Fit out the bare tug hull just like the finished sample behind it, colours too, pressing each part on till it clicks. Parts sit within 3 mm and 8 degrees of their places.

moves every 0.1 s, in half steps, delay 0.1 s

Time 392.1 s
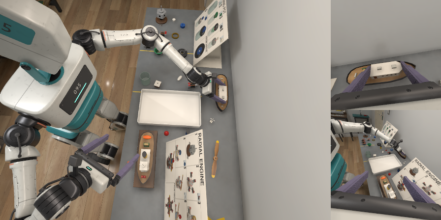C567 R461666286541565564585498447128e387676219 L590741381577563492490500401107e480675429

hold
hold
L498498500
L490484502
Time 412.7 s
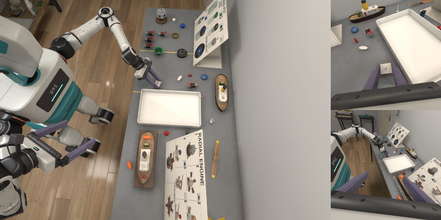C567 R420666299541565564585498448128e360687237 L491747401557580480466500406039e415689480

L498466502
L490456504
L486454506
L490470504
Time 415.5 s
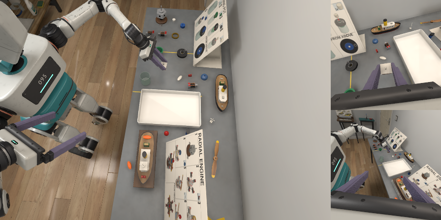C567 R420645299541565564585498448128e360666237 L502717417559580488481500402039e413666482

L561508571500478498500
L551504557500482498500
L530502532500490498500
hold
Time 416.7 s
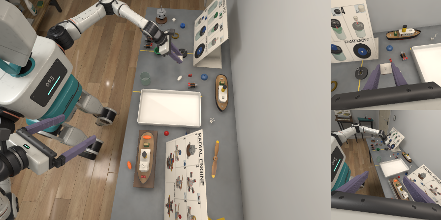C567 R432644296541565564585498447128e369666234 L527719427561579497496499400039e424667477

B547500500
B536500500
B521500500
B506500497
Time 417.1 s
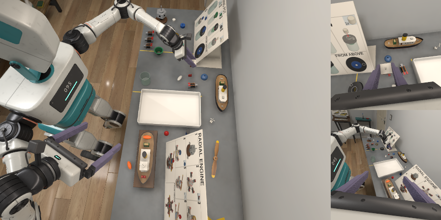C567 R450645290541565564585498448128e389666228 L545720421560580497496499400039e444667471

B499500485
B498500469
R500500496 L502500496 B499500453
L502500494 B500500442
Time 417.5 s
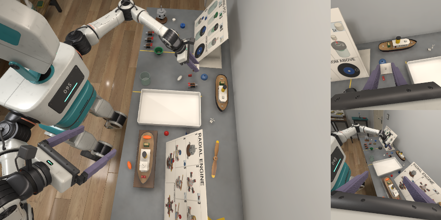C567 R445644285545565561582498442128e384666226 L548719410560579493490499401039e450667467

B500500436
R498500500 B501500435
B501500440
B500500450
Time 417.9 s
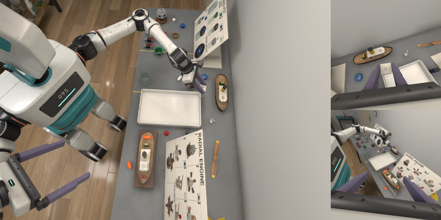C567 R429644270556565551569498428128e358666225 L555719372558580482471499404039e469667448

B500500463
L501500502 B500500480
R503500501 L501502502
L501502504
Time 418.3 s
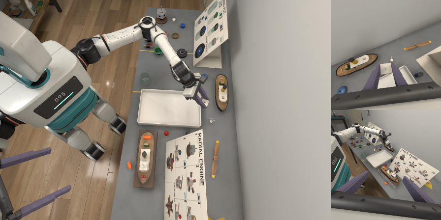C567 R420644264561565546562498421128e343666226 L555719354556580477462500407039e479667435

hold
R500500500
hold
hold
L522502514500494500500
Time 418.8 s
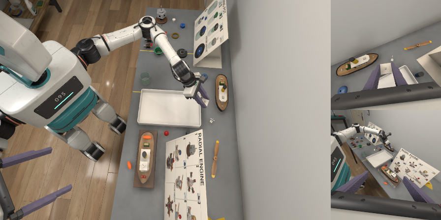C567 R421644265560565546562498422128e343666226 L555719355556580477462499407039e479667435

L545506526500488500500
L564510537500484500500
L575510544502482499500
L580510548502480499500
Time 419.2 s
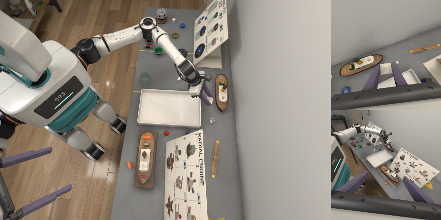C567 R421644265560565546562498422128e343666226 L564720360557580481469499405039e480668433

L583512549502480499500
L577510545501480497500
L567510540501482497500
L546520528501488497500
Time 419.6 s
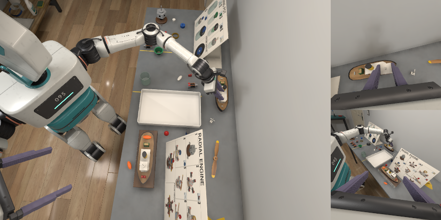C567 R421644265560565546562498422128e343666226 L582723370559580490484500401039e484669424

L527528516499494498500
L513526506
L503518503500498500500
L500508500
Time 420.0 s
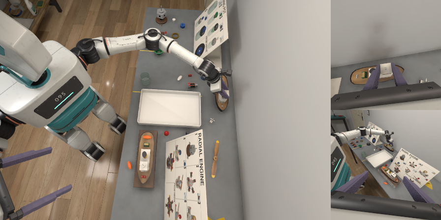C567 R421644265560565546562498422128e343666226 L589728374560580494490500401039e485671419

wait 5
L500500500
hold
hold
hold
hold
L498500501
hold
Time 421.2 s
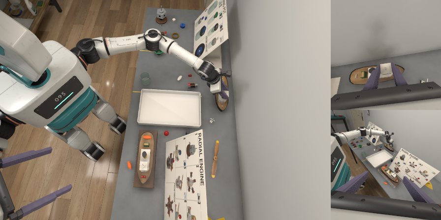C567 R421644265560565546562498422128e343666226 L589729374560580494490500400039e485671419

hold
L501500502
hold
L500502500
L500510500
L502516499502502499500
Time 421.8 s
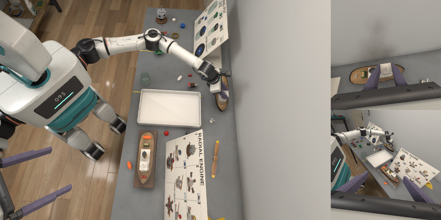C567 R421644265560565546562498422128e343666226 L589730375560580494490500400039e485672419

L502518499
L502514499
L499510498
L499510498
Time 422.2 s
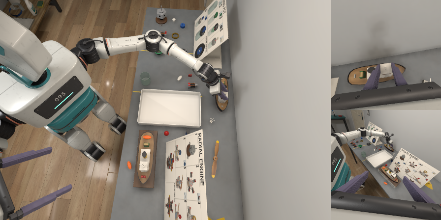C567 R421644265560565546562498422128e343666226 L589733375560580494490501401039e485673419

L500510500
L501512502
L501518502
L499526503
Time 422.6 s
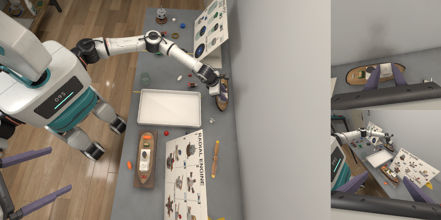C567 R421644265560565546562498422128e343666226 L589735374560580494489501401039e485674418

L499534503
L499540503
hold
L499536503
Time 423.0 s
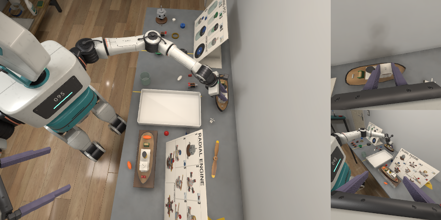C567 R420644265561565546562498422128e343666226 L589735374562578494490501401039e485674419

L499520503e501494496
L499504503
L499498503
L499494503
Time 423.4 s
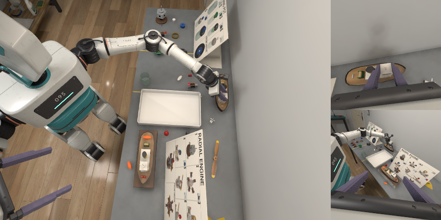C567 R421645265560565546562498422128e343666226 L589735374561579494489501401039e485673419

hold
L500494500501498502500
hold
hold
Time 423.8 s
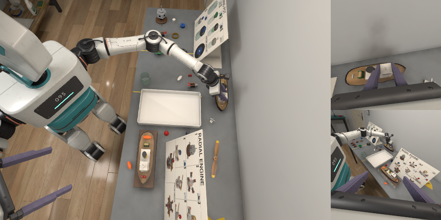C567 R421644265560565546562498422128e343666226 L589735375560580494490501401039e485673418

hold
L500496500
L500500500501500497510
L498500501502500499507
L498500501
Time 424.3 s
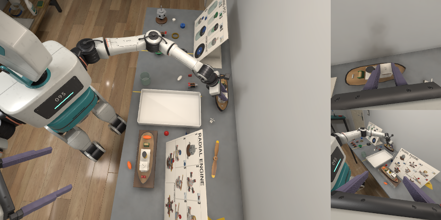C567 R421644265560565546562498422128e343666226 L589735375560580494490501400039e485673418

hold
hold
hold
L498498501
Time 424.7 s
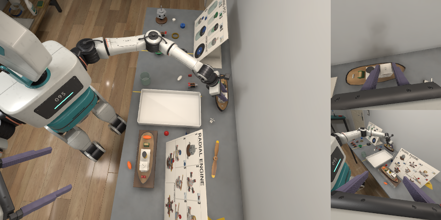C567 R421644265560565546562498422128e343666226 L589735375560580495490501400046e485673418

L492482501
L485464501
L484448502500504500500
L485438499500508500500
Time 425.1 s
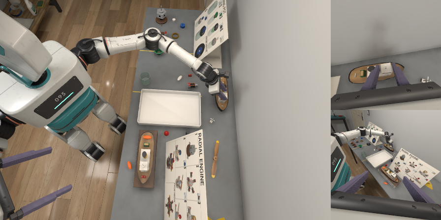C567 R421644265560565546562498422128e343666226 L587729375560580495490501401046e485671420

L479428488498514501500
L471426476498520501484
L447444459499522498500
L425472444500522500500
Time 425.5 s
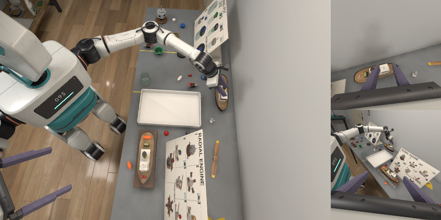C567 R421644265560565546562498422128e343666226 L581714371559579487478500402046e483667426

L415490439500520500500
L412498438498518501500
L412502438498516501500
L412502436500516500500e493492511
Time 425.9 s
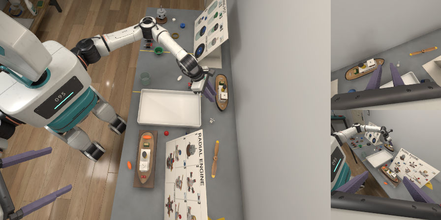C567 R421644265560565546562498422128e343666226 L562712358557579478464500407030e480666433

L412502436501518502500
L412502436499518503500
L412504436498518501500
L412502436500518500500
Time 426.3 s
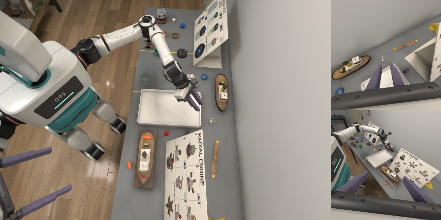C567 R421644265560565546562498422128e343666226 L542712344554579471452500412030e479665434

L412500436500518500500
L412500436499518503500
L412502438499518503500e512490473
L412502438500518500500
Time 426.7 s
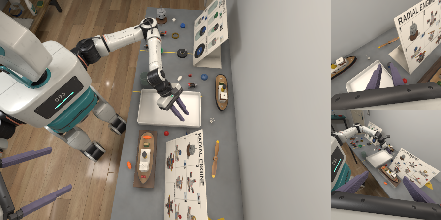C567 R421644265560565546562498422128e343666226 L523712331550578463441500419030e481665431

L412500436500518500500
L412500438498518501500
L410500438498518501500
L410500438500518500500
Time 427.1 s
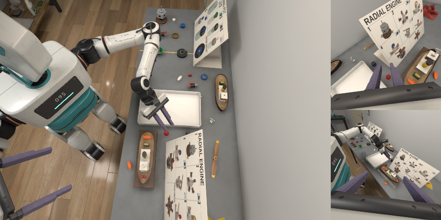C567 R421644265560565546562498422128e343666226 L503712317545578456431500428030e484664422

L412500438500518500500e514488436
L412500436500518500500
L410500438500518500500
L410502438498518501500
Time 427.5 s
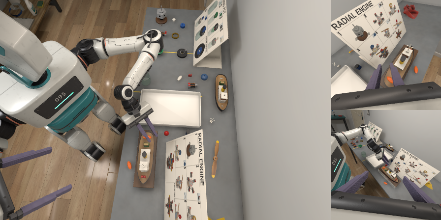C567 R421644265560565546562498422128e343666226 L483712303539578451422500438030e487662407

L410502438498518501500
L410504438498518501500e494492417
L413516439498518501500e491496420
L421532445499520498500
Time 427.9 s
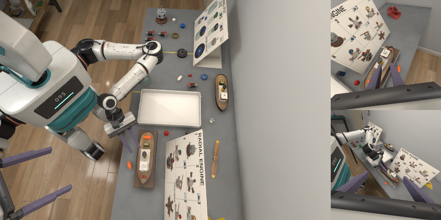C567 R421644265560565546562498422128e343666226 L464713290532577445414500449030e487661390

L444560460499520498500
L467580478498518501500
L484580491498514501500
L495566498498510501500
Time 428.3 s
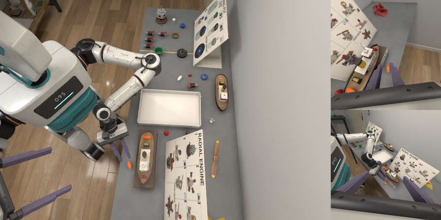C567 R421644265560565546562498422128e343666226 L452727283525577442408500461030e485668378

L500546500500506500500e504522511
L501528502500504500500e499512504
L498512501e501504504
L500504500
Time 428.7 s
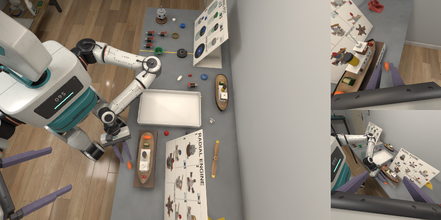C567 R421644265560565546562498422128e343666226 L452735283523577440406500465030e485674380

hold
hold
hold
L503518490
L508538480
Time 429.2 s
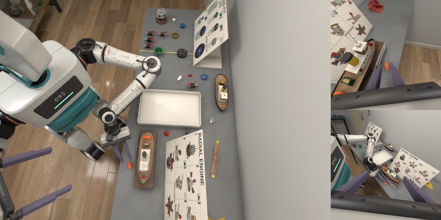C567 R421644265560565546562498422128e343665226 L452736283523577440406500465030e485674380

L508548476
L507546478498500501500
L507536483
L507526489
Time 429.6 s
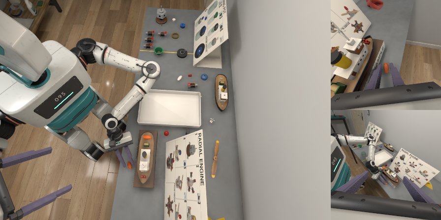C567 R421644265560565546562498422128e343665226 L454745278522577440406500465030e484680377

L502514495
hold
hold
L500500500500500500470
L500500500
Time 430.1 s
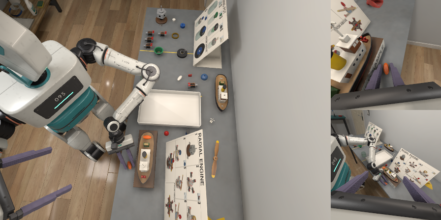C567 R421644265560565546562498422128e343665226 L455749276522577440406500465030e483682376

hold
hold
hold
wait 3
L500496500
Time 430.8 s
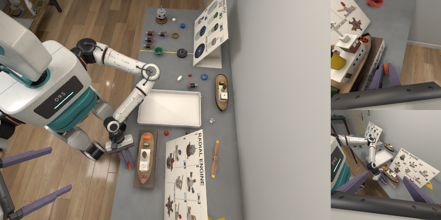C567 R421644265560565546562498422128e343665226 L455749276522577440406500465019e483682376

L500482500e504480501
L499466503
L495456510
L495456517
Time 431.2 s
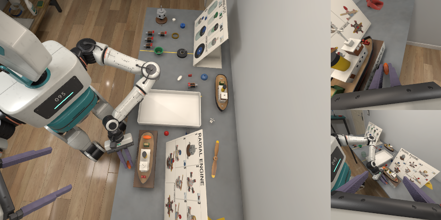C567 R421644265560565546562498422128e343666226 L454744277522576440406500465019e484679376

L498474511
L499490503
hold
hold
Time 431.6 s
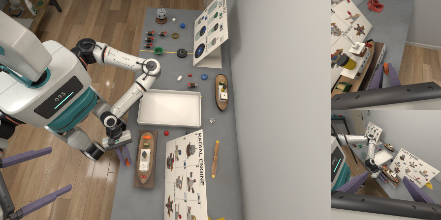C567 R421644265560565546562498422128e343666226 L454739279522577440406500465019e485676378

L505478520503492501500
L509456539504484501500
L517438553506478500500
L524432563507474502500e505448526
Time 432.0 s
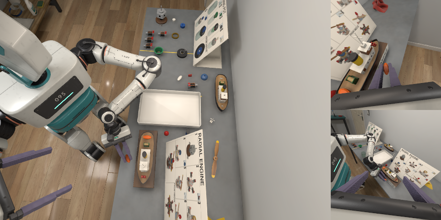C567 R421644265560565546562498422128e343666226 L455732284527578443409500458019e485673379

L537430570508474504500
L551436573506476504500
L564448575504478505500
L575458573504482505500
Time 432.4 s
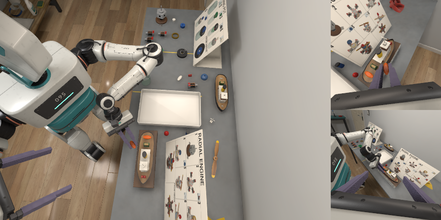C567 R421644265560565546562498422128e343666226 L464718300534581452419500442019e487664389

L580468571503484503500e497484601
L584476570501486504500
L588484569499486503500
L590488568498488501500
